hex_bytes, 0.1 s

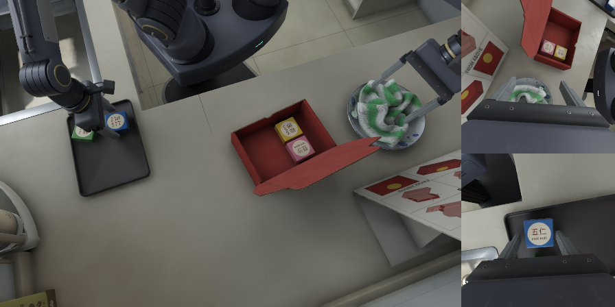R -316 725 362, 22 97 6, 25 0 -97, 73. L 358 567 339, -47 86 -19, -62 -17 77, 92. Base. Camera 748, 0 94 35, 100 0 0

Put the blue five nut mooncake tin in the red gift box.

8008008008008008006128008008008008008002A2800800800
